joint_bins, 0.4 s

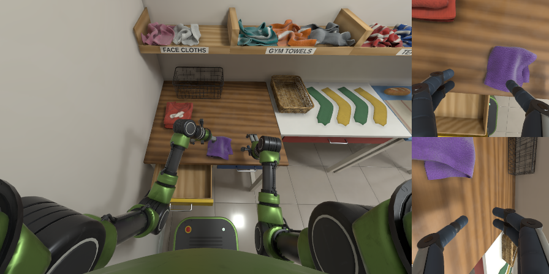R joints 8 -4 109 6 -95 -10, 560 -248 872, 78 9 -62, 63 -1 78, 43, tips 0 -31 146, 12 30 147, -12 30 147. L joints -18 8 104 33 -84 106, 548 14 902, 29 -1 -96, -2 -100 0, 92, tips 0 55 145, 12 -54 146, -12 -54 147. Torso joints 647. Base. Head 0 57. Camera 103 -1 1639, 54 0 -84, 0 -100 0

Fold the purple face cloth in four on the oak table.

120 132 128 137 113 167 69 128 132 127 128 125 128 128 125 128 130 119 138 127 133 121 125 128 118 128 128 138 128 128 138 128 128 128 128 128 128 128
